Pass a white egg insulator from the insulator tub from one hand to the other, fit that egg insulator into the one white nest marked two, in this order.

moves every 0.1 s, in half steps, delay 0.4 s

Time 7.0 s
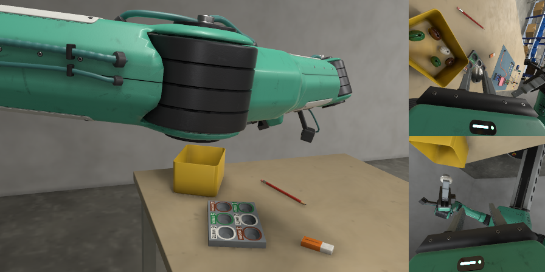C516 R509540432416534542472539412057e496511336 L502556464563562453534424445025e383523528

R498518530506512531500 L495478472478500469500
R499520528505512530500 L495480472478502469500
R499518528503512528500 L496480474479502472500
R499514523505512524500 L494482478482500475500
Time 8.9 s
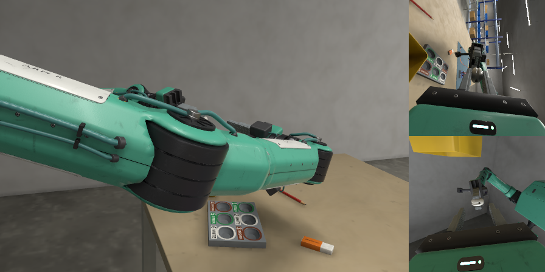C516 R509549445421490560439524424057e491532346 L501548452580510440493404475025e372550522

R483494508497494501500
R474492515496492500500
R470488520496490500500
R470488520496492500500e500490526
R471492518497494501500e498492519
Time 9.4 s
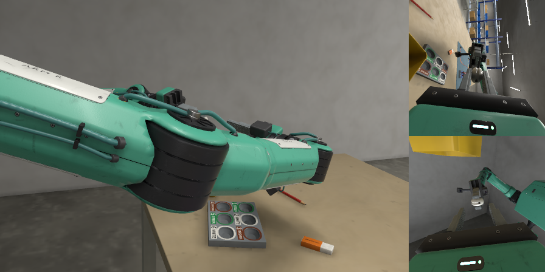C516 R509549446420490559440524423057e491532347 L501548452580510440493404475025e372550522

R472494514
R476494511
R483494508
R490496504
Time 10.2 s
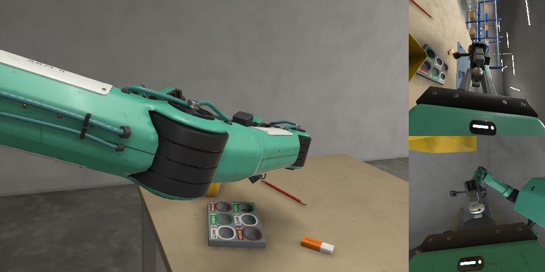C516 R499546452416491554446521418057e491530349 L501548452580510440493404475025e372550522

R498498499500500500460
R498498499500500500490
R498498499500500500490
R496498498500500500490
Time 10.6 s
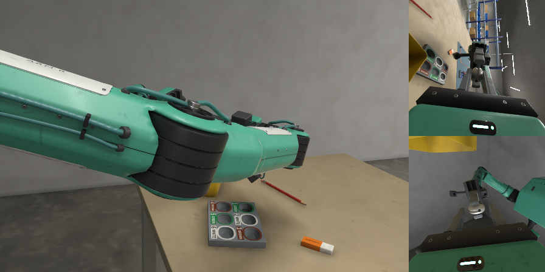C516 R498546453416491554446520418040e491530349 L501548452580510440493404475025e372550522

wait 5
L496496498500500500519
hold
hold
hold
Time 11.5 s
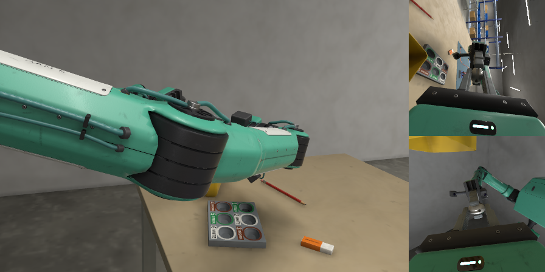C516 R498546453416491554446520418038e491530349 L501548452580510440493404475025e372550522

R502498496 L493498501
R505498493 L486496507
R511500489499500497500 L472494519
R518504484496500494500 L458492528
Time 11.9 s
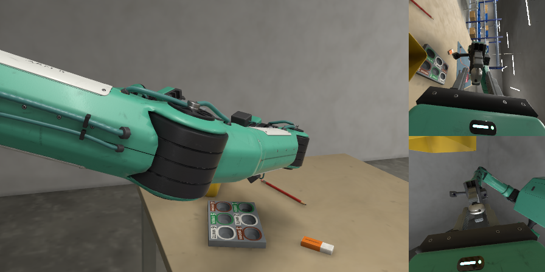C516 R498546453416491553446520418038e491530349 L500548452580510440493403475044e372550522

R522508479495498487500 L448488536
R522514479492496479500 L445484537
R518518479488494473500 L448480536
R513522479487494469500 L452480532
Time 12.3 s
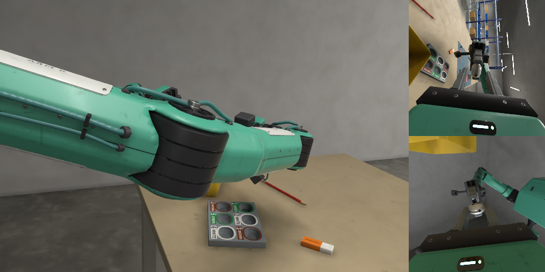C516 R501547450416493554446520418038e491529349 L495547456580510440493403475044e366550525

R512522481488494467500 L458476528
R512522481486494466500 L461478525
R513520479486494466500 L467482521e469490511
R515520480486494466500 L478486517
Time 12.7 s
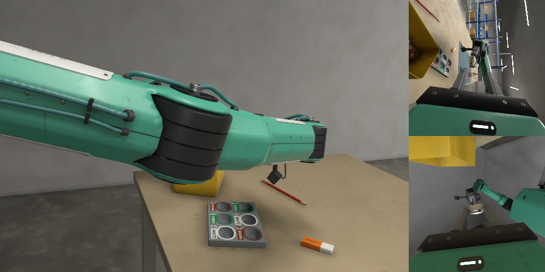C516 R506551446415514550453523415038e493524350 L484544464580510440493403475044e353549529

R514522482486494466500 L488492508
R514522482486494466500e506464502 L495496502
R515520480486494466500e506462501
R516520478486494466500
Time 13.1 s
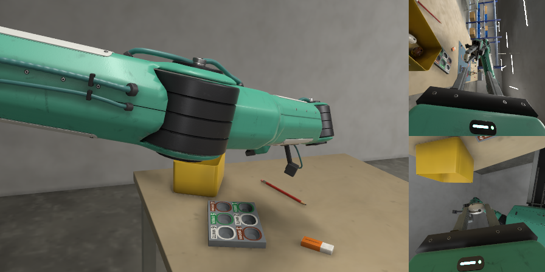C516 R510557442420543543465525410038e494517348 L477540470580510440493404475044e346546532

R516520478485494468500 L497498497
R517518481487494469500
R517518481488494467500
R518518479486494466500
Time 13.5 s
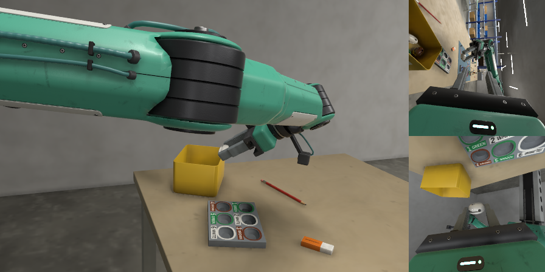C516 R513562439431563535474524406038e496509346 L477540470580510440493403475044e345546532

R518518479486494466500
R518518479486496466500
R519518480486496466500
R519514480486494468500
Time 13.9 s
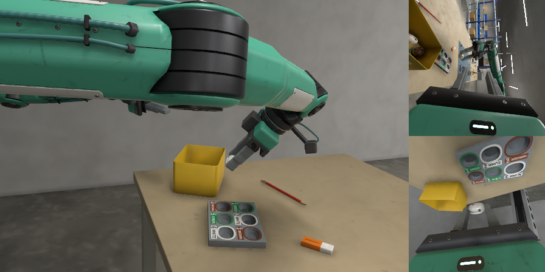C516 R517566434447581525484519403038e496502344 L477540470580510440493403475044e345546532

R519514480486494468500
R519516482488494467500e498470506
R517514481487494469500
R516512483488494471500
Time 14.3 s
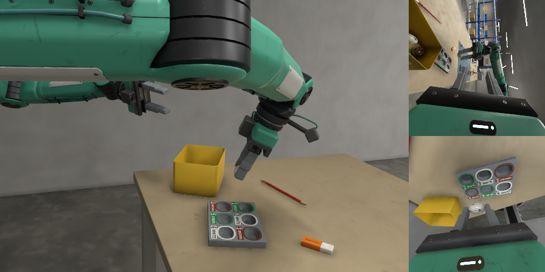C516 R522571430472595512493511401038e496496343 L477540470580510440493403475044e345546532

R514508487491496476500
R509506489492498483500
R505502493496498490500
hold
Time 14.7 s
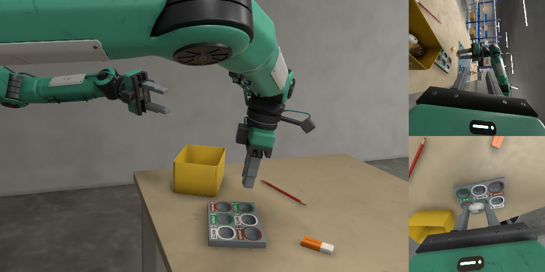C516 R526574427492600504498504400038e496490343 L476540470580510440493403475044e345546532

R499498497
hold
hold
hold
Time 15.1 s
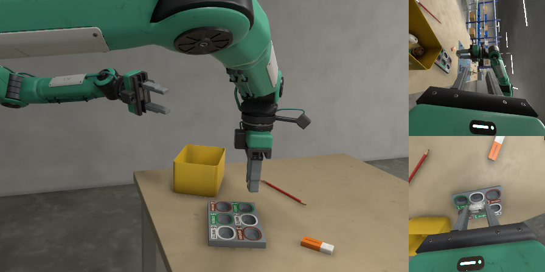C516 R528575425500600500500500400038e495488344 L477540470580510440493403475044e345546532

R496508498
R496522498
R496538498
R496550498
R496554500
R496550498
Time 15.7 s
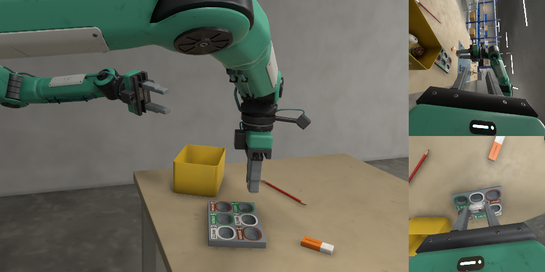C516 R528577425500600500500500400038e495489344 L476540470580510440493403475044e345546532

R496538498
R498526499
R498520499
R499514497
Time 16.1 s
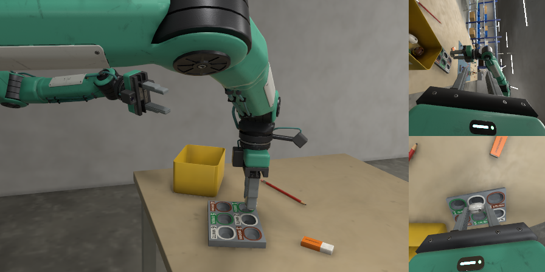C516 R527588425500600500500500400038e496496346 L477540470580510440493403475044e345546532

R499508497
R499504497
hold
hold
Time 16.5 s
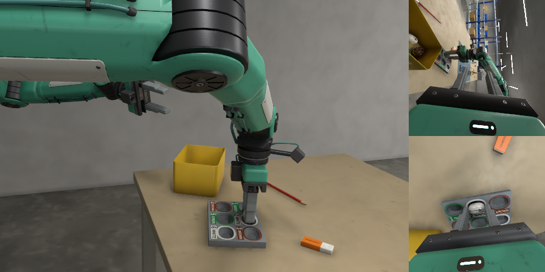C516 R527594425500600500500500400038e496499347 L477540470580510440493403475044e345546532

R498500499500500500512
hold
hold
hold
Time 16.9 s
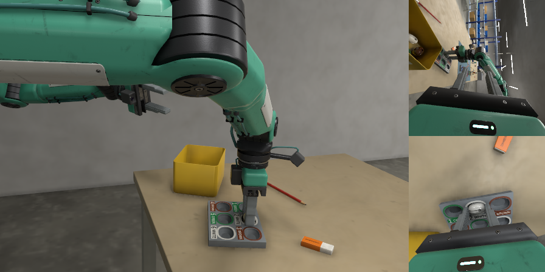C516 R527595425500600500500500400038e496499347 L477540470580510440493403475044e345546532

R498496499
R498492499
R499484497
R499472497
R498458499500500500519e499476502
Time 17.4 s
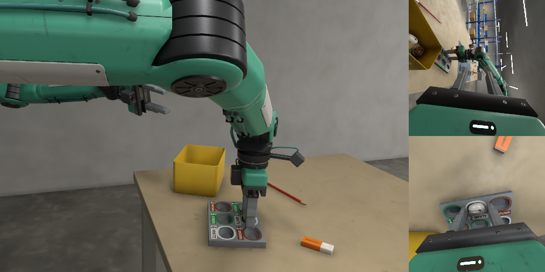C516 R527596425500600500500500400050e496500347 L477540470580510440493403475044e345546532

R498442499
R498430499
R499426497
R499430497
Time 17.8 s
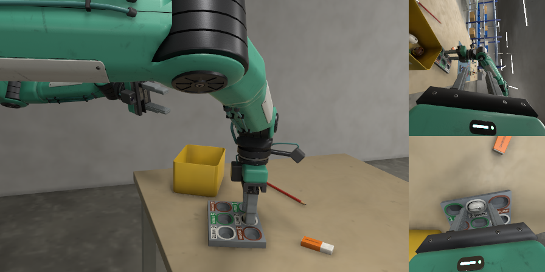C516 R527591425500600500500500400050e496496346 L477540470580510440493403475044e345546532

R498448499
R498464499
R499482497
hold
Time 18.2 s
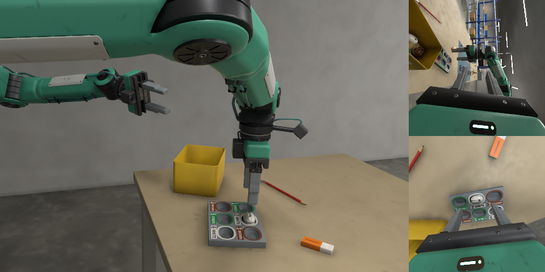C516 R527575425500600500500500400069e495488343 L476540470580510440493403475044e345546532

hold
hold
hold
hold
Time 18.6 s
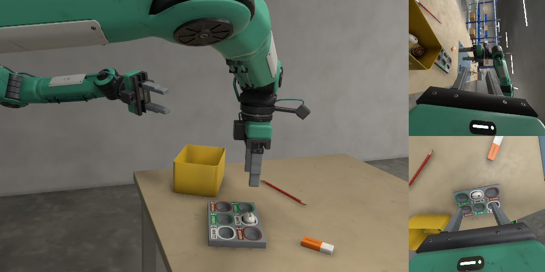C516 R527570425500600500500500400069e495486343 L477540470580510440493403475044e345546532

hold
R498500499
hold
hold
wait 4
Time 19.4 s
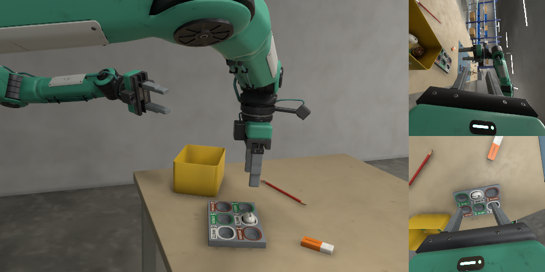C516 R527571425500600500500500400069e495486343 L477540470580510440493403475044e345546532

hold
hold
R499498497
hold
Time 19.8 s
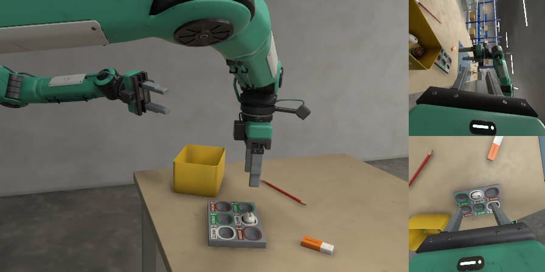C516 R527571425500600500500500400069e495486343 L477540470580510440493403475044e345546532

hold
hold
hold
hold
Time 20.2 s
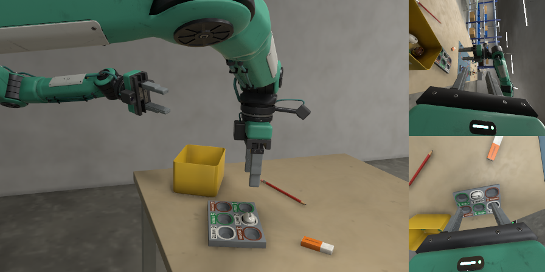C516 R527571425500600500500500400069e495486343 L477540470580510440493403475044e345546532

done
